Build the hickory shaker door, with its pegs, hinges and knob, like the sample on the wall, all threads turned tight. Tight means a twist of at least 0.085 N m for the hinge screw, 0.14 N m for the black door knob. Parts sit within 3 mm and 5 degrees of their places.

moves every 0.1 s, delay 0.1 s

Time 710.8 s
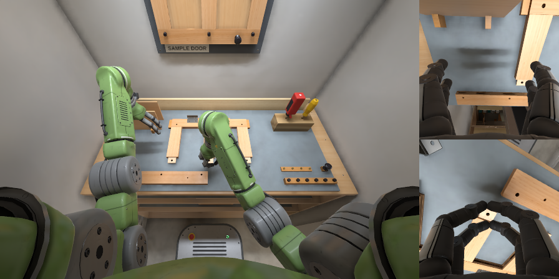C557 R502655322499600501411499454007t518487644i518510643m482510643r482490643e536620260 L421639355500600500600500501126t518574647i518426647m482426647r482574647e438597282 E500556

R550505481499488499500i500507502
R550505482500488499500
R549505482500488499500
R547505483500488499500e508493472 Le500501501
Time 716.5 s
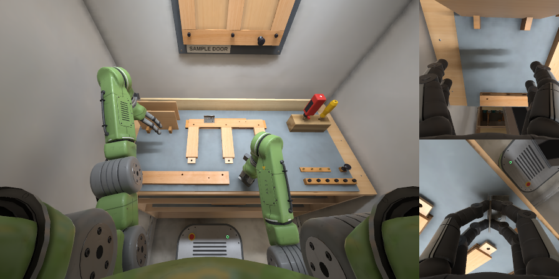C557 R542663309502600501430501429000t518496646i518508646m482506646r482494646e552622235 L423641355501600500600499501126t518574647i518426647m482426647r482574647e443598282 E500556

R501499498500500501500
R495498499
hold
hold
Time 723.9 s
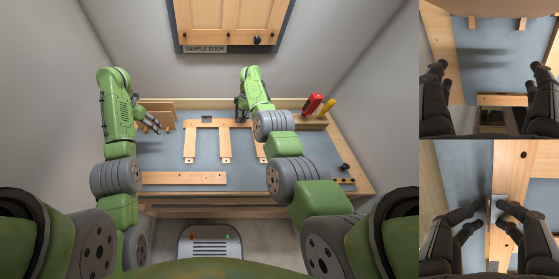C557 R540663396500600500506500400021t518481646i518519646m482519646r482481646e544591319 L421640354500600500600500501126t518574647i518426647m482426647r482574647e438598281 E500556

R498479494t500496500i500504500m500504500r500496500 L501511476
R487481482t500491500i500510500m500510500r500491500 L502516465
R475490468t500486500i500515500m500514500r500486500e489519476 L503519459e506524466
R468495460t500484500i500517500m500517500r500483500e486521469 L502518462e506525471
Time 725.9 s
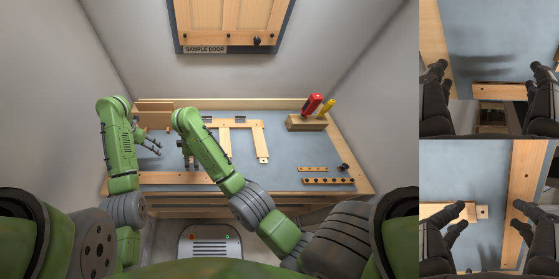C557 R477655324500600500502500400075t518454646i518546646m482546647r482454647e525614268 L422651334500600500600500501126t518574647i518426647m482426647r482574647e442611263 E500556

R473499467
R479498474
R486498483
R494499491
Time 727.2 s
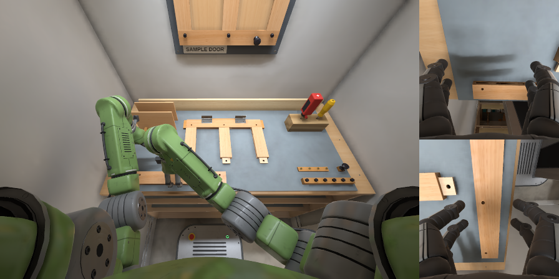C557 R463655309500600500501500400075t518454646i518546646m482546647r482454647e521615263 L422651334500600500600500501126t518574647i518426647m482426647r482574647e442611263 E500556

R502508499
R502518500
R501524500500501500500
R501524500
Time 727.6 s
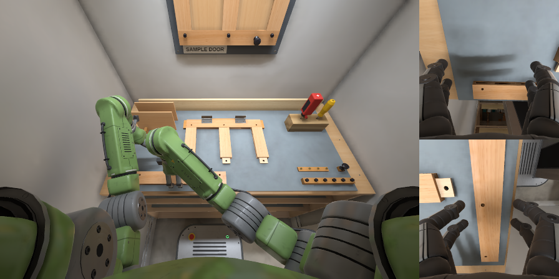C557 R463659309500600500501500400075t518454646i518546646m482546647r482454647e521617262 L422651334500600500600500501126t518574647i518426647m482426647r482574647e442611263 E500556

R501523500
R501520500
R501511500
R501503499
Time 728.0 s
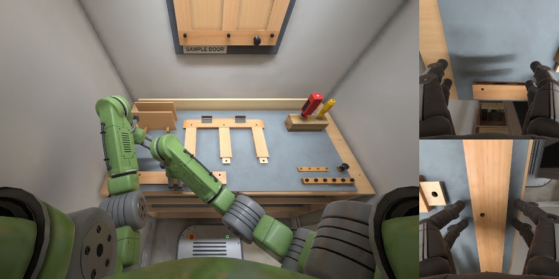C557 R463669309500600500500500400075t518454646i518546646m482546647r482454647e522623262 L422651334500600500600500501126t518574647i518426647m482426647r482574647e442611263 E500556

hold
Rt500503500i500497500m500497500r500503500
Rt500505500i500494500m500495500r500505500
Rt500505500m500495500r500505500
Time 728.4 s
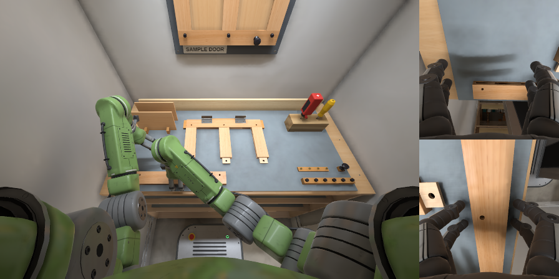C557 R463670309500600500500500400075t518455646i518545646m482545647r482454647e522624262 L422651334500600500600500501126t518574647i518426647m482426647r482574647e442611263 E500556

Rt500505500i500495500m500495500r500505500
Rt500505500i500495500m500495500r500505500
Rt500504500m500495500r500505500
Rt500508499i500487499m500488499r500512499
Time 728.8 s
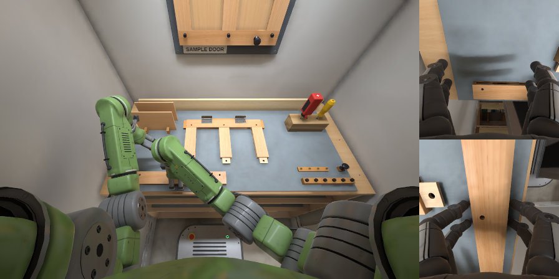C557 R463670309500600500500500400061t518461646i518539646m482539647r482460647e522624262 L422651334500600500600500501126t518574647i518426647m482426647r482574647e442611263 E500556

Rt500501500i500498500m500498500r500502500
Rt500505499i500492499m500491499r500508499
Rt500518496i500475493m500474493r500525493
Rt500531490i500458484m500458483r500542483
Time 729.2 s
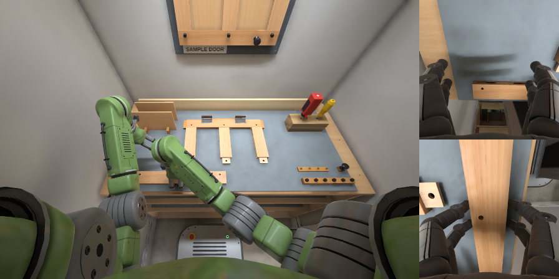C557 R463670309500600500500500400054t518465646i518535646m482535647r482465646e522624262 L422651334500600500600500501126t518574647i518426647m482426647r482574647e442611263 E500556

Rt500533488i500455480m500455479r500545479
Rr500544480
Rr500543481
Ri500455480
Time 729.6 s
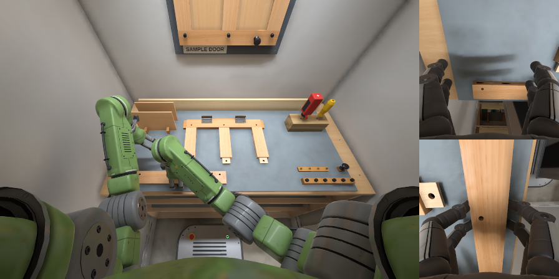C557 R464670309500600500500500400048t518468646i518533646m482533646r482469645e522624262 L422651334500600500600500501126t518574647i518426647m482426647r482574647e442611263 E500556

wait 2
R501488500 L501494509
R503478502 L500488521
R513480512 L500483532
R525488523 L500481537
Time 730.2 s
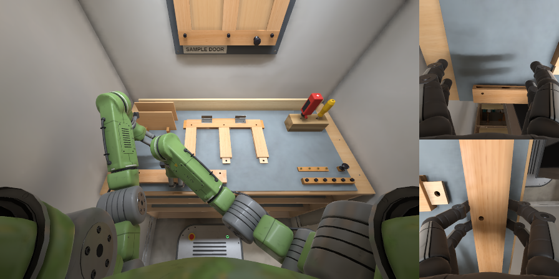C557 R464665310500600500500500400048t518468645i518533646m482533646r482469645e522622263 L422649339500600500600500501126t518574647i518426647m482426647r482574647e441609268 E500556

R532493531499500500500 L500481534
R536495534 L500485525
R537496535 L501491512
R537496534e504498509 L501496502e500494502
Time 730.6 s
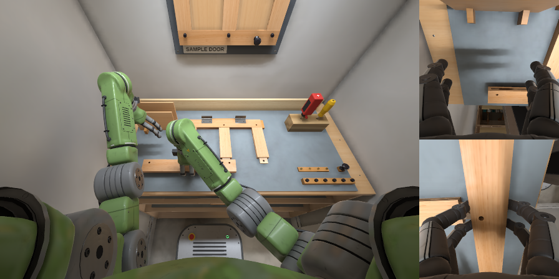C557 R474662320500600499500499400048t518468645i518533646m482533646r482469645e526619266 L422642352500600499600500501126t518574647i518426647m482426647r482574647e439602281 E500556

R536497534 L501498498
R536497534
R537497536
R537496536
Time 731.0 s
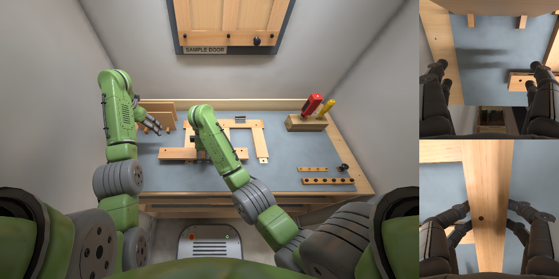C557 R492662338500600499500499400048t518468645i518533646m482533646r482469645e529618273 L422641354500600500600500501126t518574647i518426647m482426647r482574647e439601282 E500556

R537496536
R536497534
R534496532
R530497529
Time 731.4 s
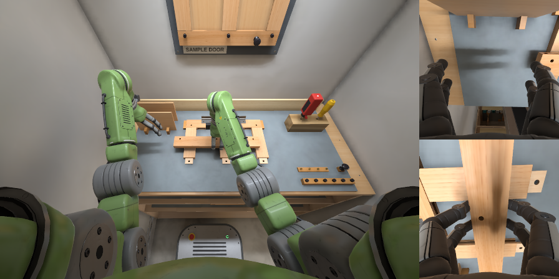C557 R508661354500600499500499400048t518468645i518533646m482533646r482469645e533614283 L421642354500600500600500501126t518574647i518426647m482426647r482574647e439601281 E500556

R520503519
R511510509
R504510502
R501507499
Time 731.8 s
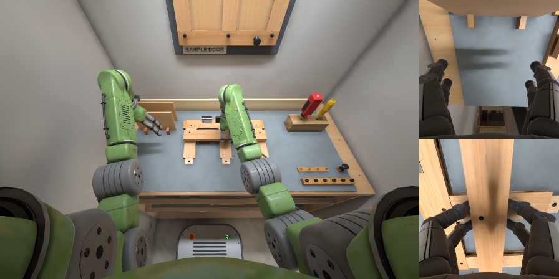C557 R517663363500600499501499400048t518468645i518533646m482533646r482469645e535613289 L421642354500600500600500501126t518574647i518426647m482426647r482574647e438601281 E500556

hold
hold
hold
hold
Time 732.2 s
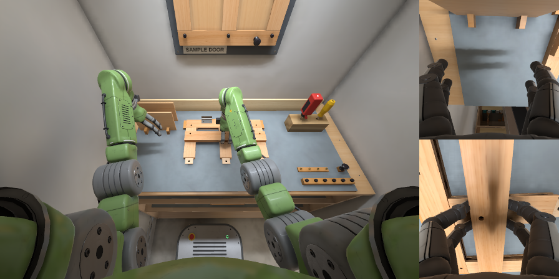C557 R517666364500600499500499400048t518468645i518533646m482533646r482469645e535614290 L421642354500600500600500501126t518574647i518426647m482426647r482574647e439601281 E500556

R500500499t500516496i500475493m500475493r500523494
Rt500499500i500499500m500499500r500501500
Ri500501500m500501500r500499500
Rt500499500i500501500m500501500r500499500
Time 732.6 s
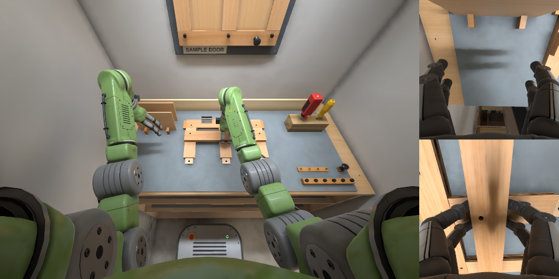C557 R517666364500600499500499400052t518466646i518534646m482534646r482467646e535614290 L421642354500600500600500501126t518574647i518426647m482426647r482574647e439601281 E500556

Rt500499500i500502500m500502500
Rt500499500i500502500m500502500r500499500
Rt500492500i500509500m500509500r500491500
Rt500491500r500488500
Rt500493501i500506501r500491501
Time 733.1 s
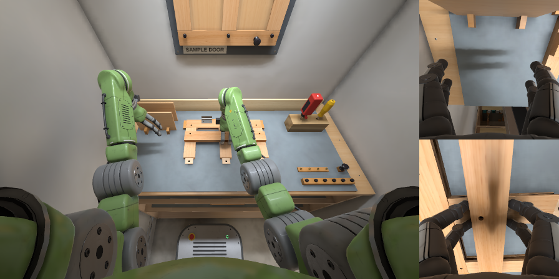C557 R517666364500600499500499400063t518461646i518540646m482540646r482462646e535614290 L421642354500600500600500501126t518574647i518426647m482426647r482574647e439601281 E500556

Rr500497501
hold
hold
R501496499t500498500i500502500m500502501r500498500
R501490498
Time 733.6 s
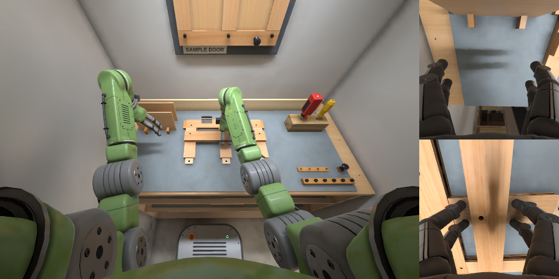C557 R517666364500600500500500400072t518456647i518544647m482544646r482456647e535614290 L421642354500600500600500501126t518574647i518426647m482426647r482574647e439601281 E500556

R501486498
R500485499
R500487499
hold
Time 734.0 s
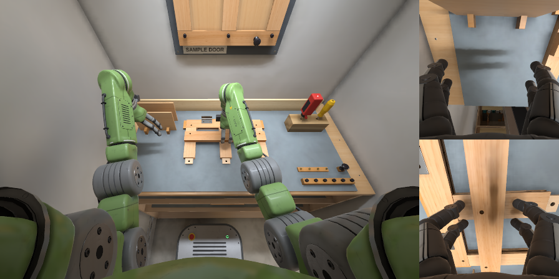C557 R517660364500600500500500400075t518454647i518545647m482546647r482454647e535612290 L421642354500600500600500501126t518574647i518426647m482426647r482574647e439601281 E500556

hold
hold
hold
Rt500497500i500504500m500503500r500497500
R501499499t500482499i500518499m500518499r500482499
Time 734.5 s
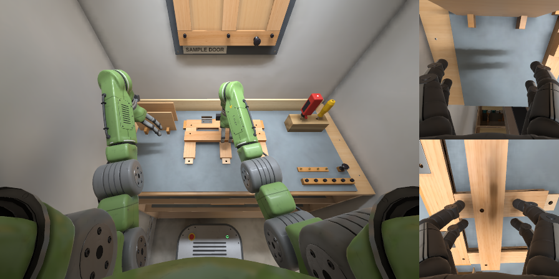C557 R517659364500600499500499400075t518454647i518545647m482546647r482454647e535611290 L421642354500600500600500501126t518574647i518426647m482426647r482574647e439601281 E500556

Rt500463493i500538493m500538493r500462493
Rt500454484i500547485m500547484r500453485
Rt500465483i500539482m500539482r500461482
Rt500481488
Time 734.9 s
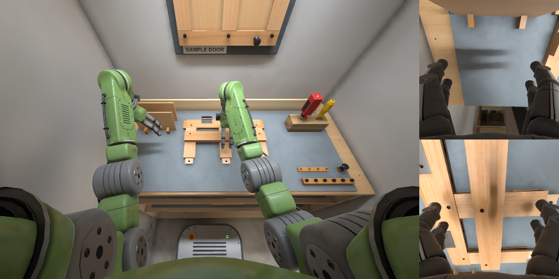C557 R517659364500600499500499400126t518418640i518580642m482580642r482420642e535611290 L421642354500600500600500501126t518574647i518426647m482426647r482574647e439601281 E500556

Rt500491493
Rt500494494
Rt500499497
Rt500500499
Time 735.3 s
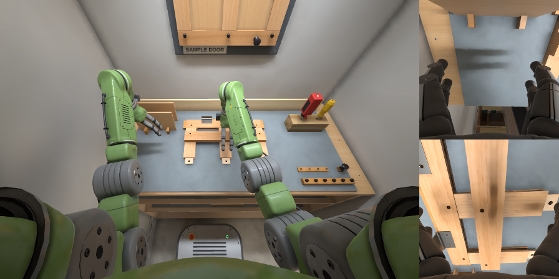C557 R517659364500600499500499400126t518399628i518600630m482602629r482398629e535611290 L421642354500600500600500501126t518574647i518426647m482426647r482574647e439601281 E500556

R498494501499501500500t500506505i500494504m500494504r500507504 L500498500500498500500t500494500i500506500m500506500r500494500
R495483504497504500500t500511509m500488507r500512507 L500497501500496500500t500489500i500511500m500511500r500489500
R490472507495507501500i500494503r500506503 L499495503500492500500t500489500i500512500m500512500r500489500
R486463510493509501500t500505503i500495502m500495502r500505503 L498492505500489500500t500491500i500511500m500511500r500490500
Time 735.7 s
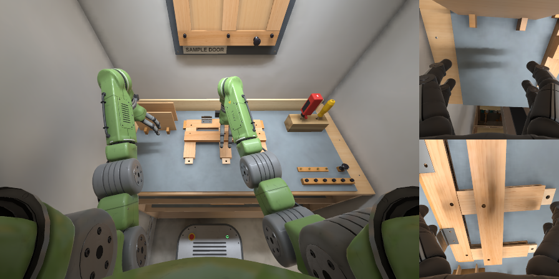C557 R515654365500600496496496400126t518407634i518595633m482594634r482407634e534608293 L421641354500600500600500505115t518566647i518435647m482435647r482566647e438600282 E500556

R485461511493509501500t500502502i500496503m500498502e494477518 L498490506500487500500t500494500i500511500m500511500r500490500e498490508
R488466509494507501500t500503502i500496503m500495503r500507504e495491515 L498490507500486500500t500495500i500511500m500511500r500490500e498488508
R492478505495505500500t500500501i500498501m500499501r500502501 L499490507501485500500t500495500i500511500m500511500r500490500e498490509
R497488502 L498489506501485501500t500493500i500511500m500511500r500490500
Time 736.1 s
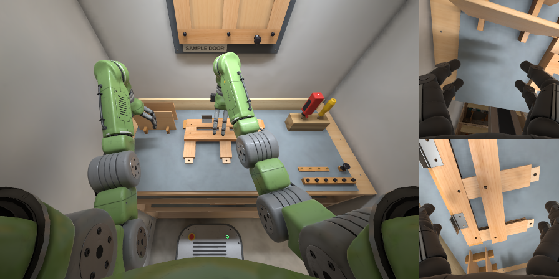C557 R510638369498599488484487402126t518411637i518590636m482589637r482411637e531597303 L420636357500600500597500525093t518557647i518448647m482448647r482554647e438595285 E500556

Rt500499499 L498490506500485501500t500492500i500511500m500511500r500489500
L498492507500485500500t500492500i500512500m500512500r500489500
Rr500499500 L499493508500485500500t500492500i500512500m500512500r500489500
L498496507500485500500t500491500i500512500m500512500r500488500
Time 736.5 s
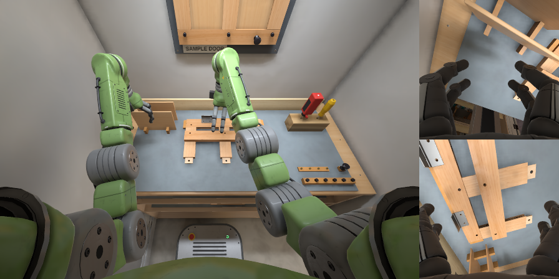C557 R509637369498599486483486402126t518410636i518590636m482590636r482411636e530594305 L419633361500600500588500547070t518547647i518461647m482461647r482541647e437593289 E500556

L498497506501485500500t500491500i500512500m500512500r500488500
L499497506501485500500t500490500i500506500m500506500r500488500
L499498506500485500500t500488500i500506500m500506500r500494500
L498498507500486500500t500488500r500495500
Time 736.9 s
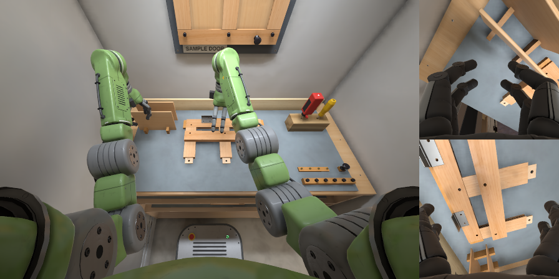C557 R509637369498599486483486402126t518410636i518590636m482590636r482410636e530594305 L418632364500600500577500564049t518537647i518473647m482473647r482529647e436593292 E500556

L498498507500486500500t500496499i500507498m500507498r500493498
L498499507501485500500t500487496i500521493m500521493r500478493
L498499507501485501500t500497499i500503499m500503499r500497499
L498499507500485501500t500490498i500509497m500509497r500491497
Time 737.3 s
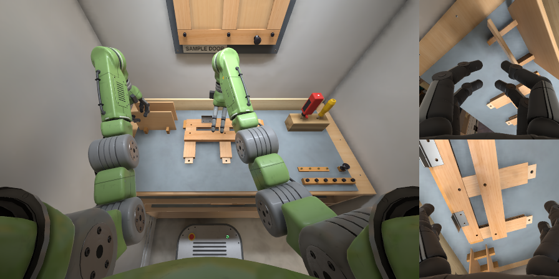C557 R509638369498599486483486402126t518410636i518590636m482590636r482410636e530594305 L417632368500600500559500581020t518523645i518486643m482486643r482514644e434593296 E500556

L499499507500485500500t500503502i500489503m500489503r500511503
L499499507500485500500
L498499507501485500500
L498499507501486500500
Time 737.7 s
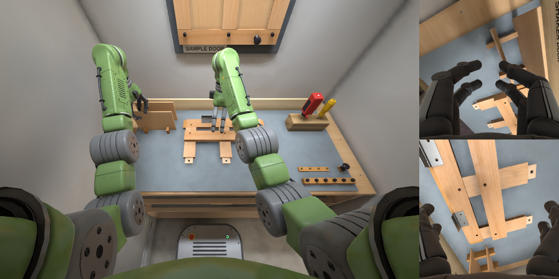C557 R509637369498599486483486402126t518410636i518590636m482590636r482410636e530594305 L416632372500600499538501592029t518523646i518479646m482479646r482521646e433593300 E500556

L498499506500486500500
L498498506500485500500
L498498507501485500500r500501500
L498499507501486501500
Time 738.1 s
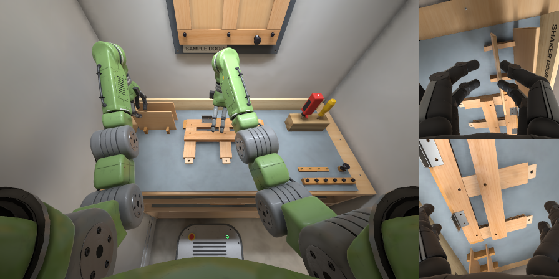C557 R509637369498599486483486402126t518410636i518590636m482590636r482410636e530594305 L414632375500600499517501599031t518524647i518477646m482477646r482523646e432593304 E500556

L499499505500488501500
L500499503500491500500
L500499501500494500500
hold
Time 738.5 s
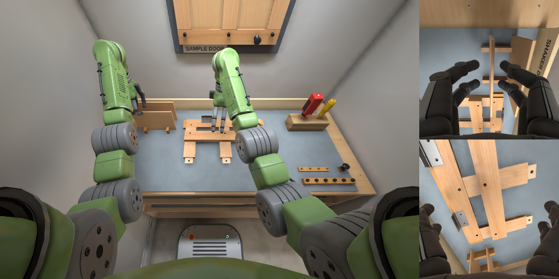C557 R509637369498599486483486402126t518410636i518590636m482590636r482410636e530594305 L413632378500600499500501600032t518524647i518477646m482477646r482524646e432593307 E500556

L501498499
hold
Re501481498 Le500489497
Le501490497
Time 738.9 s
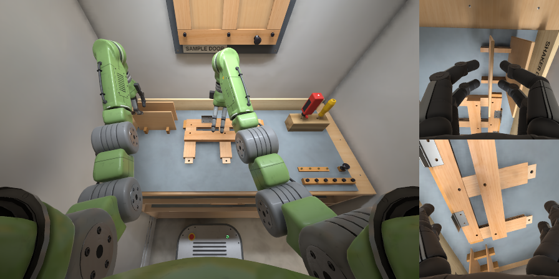C557 R509638369498599486483485402126t518410636i518590636m482590636r482410636e530594305 L413632378500600499499501600032t518524647i518477646m482477646r482524646e431593307 E500556

hold
hold
hold
hold
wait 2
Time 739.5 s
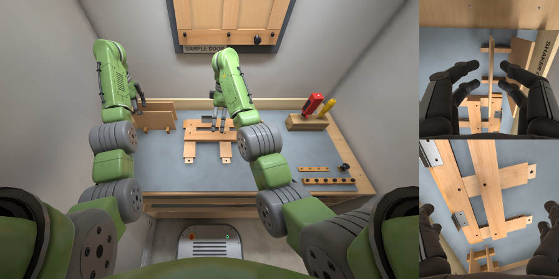C557 R509637369498599486483486402126t518410636i518590636m482590636r482410636e530589304 L413632378500600499499501600032t518524647i518477646m482477646r482524646e432591307 E500556

hold
L502509499
L502520500501500500500
L501525501
L501522501501499500500
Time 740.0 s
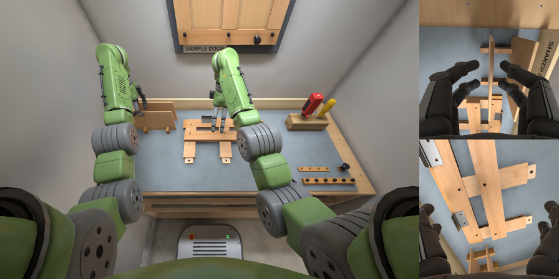C557 R509637369498599486483486402126t518410636i518590636m482590636r482410636e530589304 L414636379500600500499500600032t518524647i518477646m482477646r482524646e432594306 E500556

L501513500
hold
hold
Lt500497500i500502500m500502500r500498500
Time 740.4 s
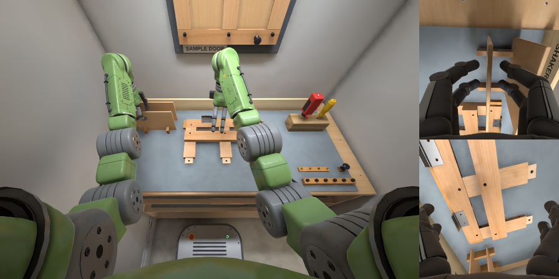C557 R509637369498599486483486402126t518410636i518590636m482590636r482410636e530589304 L414643379500600500498500600032t518524647i518477646m482477646r482524646e432598306 E500556

Lt500495500i500504500m500504500r500495500
Lt500495500
Lt500495500i500504500m500504500r500495500
Lt500495500i500504500m500504500r500495500
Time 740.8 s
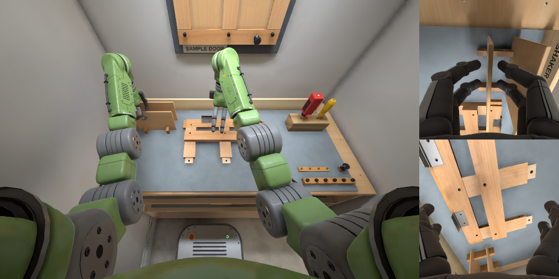C557 R509637369498599486483486402126t518410636i518590636m482590636r482410636e530589304 L414642379500600500498500600024t518520647i518480646m482480646r482520646e432598306 E500556

Lt500495500i500504500m500504500r500495500
Lt500495500i500504500m500504500r500495500
Lt500495500i500504500m500504500r500495500
Lt500495500i500504500m500504500r500495500
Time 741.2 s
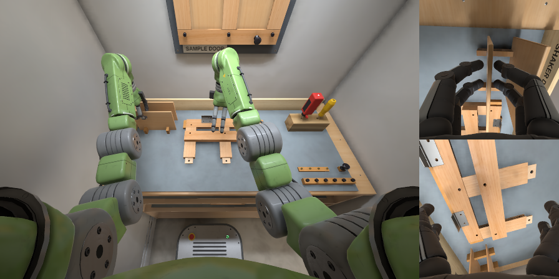C557 R509637369498599486483486402126t518410636i518590636m482590636r482410636e530589304 L414642379500600500498500600014t518514647i518484646m482484646r482515646e432598306 E500556

Lt500495500i500504500m500504500r500495500
Lt500495500i500504500m500504500r500495500
Lt500495500i500504500m500504500r500495500
Lt500500499i500499500m500499500r500495500
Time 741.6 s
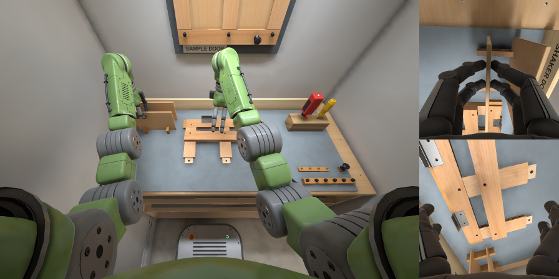C557 R509637369498599486483486402126t518410636i518590636m482590636r482410636e530589304 L414642379500600500498500600004t518508647i518488646m482488646r482509647e432598306 E500556

Lt500494497i500507497m500507497r500493497
Lt500485492i500521490m500521490r500481489
Lt500478487i500532481m500532481r500471480
Lt500477486i500534479m500534479r500470479
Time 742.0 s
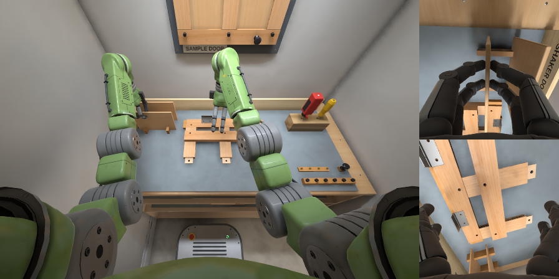C557 R509637369498599486483486402126t518410636i518590636m482590636r482410636e530589304 L414642379500600500498500600002t518507646i518488646m482488646r482506646e432598306 E500556

Li500533480m500533480r500470480
Lt500478487
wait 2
L501488498
R500500499501500501500 L502477498
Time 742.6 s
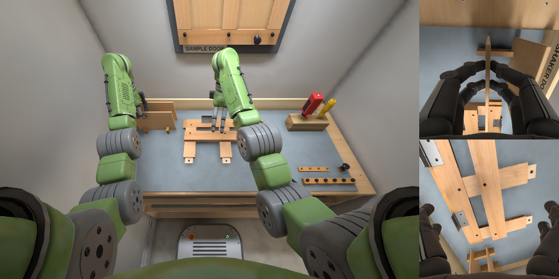C557 R509637369498599486483486402126t518410636i518590636m482590636r482410636e530589304 L414642379500600500499500600000t518505646i518490646m482490646r482505645e432598306 E500556

L508475496504501500500
R501499498500500500500 L515480494508501499500
L523488491512501499500
L530495489515502498500
